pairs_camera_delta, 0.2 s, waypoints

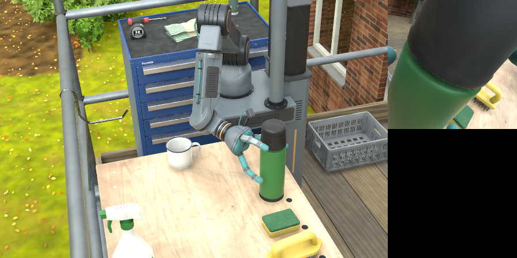R 220 84 1544, 74 46 -50, -67 46 -58, 131, tips 0 -73 147, 63 37 147, -64 37 147. Camera 1120, -6 -82 -57

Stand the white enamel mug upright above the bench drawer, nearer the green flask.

position x=-30 y=-21 z=+18 rotation rx=+0.0 ry=-0.2 rz=+0.3 grip=+11 thumb thumb_x=+0 thumb_y=-5 thumb_z=+0 index index_x=+5 index_y=+3 index_z=+0 middle middle_x=-5 middle_y=+2 middle_z=+0
